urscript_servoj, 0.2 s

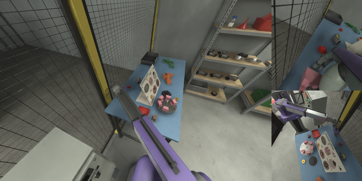R joints -52 82 267 -30 -54 75, 627 634 61, 3 24 -97, 99 -11 0, 46, tips 15 16 122, 24 76 123, 6 79 123, -9 32 78, -18 32 70. Torso joints 705. Base. Camera 31 204 836, 64 26 -72, 38 -92 0
servoj([-0.9030, 1.4338, 0.267, -0.5264, -0.9445, 1.3017])
rq_move(128)
set_thumb([0.015, 0.016, 0.122])
set_index([0.024, 0.076, 0.123])
set_middle([0.006, 0.079, 0.123])
set_ring([-0.009, 0.032, 0.078])
set_little([-0.018, 0.032, 0.070])
set_torso([0.705])
set_base([0.000, 0.000, 0.0000])

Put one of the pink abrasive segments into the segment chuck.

servoj([-0.9022, 1.4156, 0.269, -0.5318, -0.9265, 1.3091])
rq_move(176)
set_thumb([0.015, 0.024, 0.122])
set_index([0.024, 0.065, 0.123])
set_middle([0.006, 0.068, 0.123])
set_ring([-0.009, 0.031, 0.078])
set_base([0.000, 0.000, -0.0001])
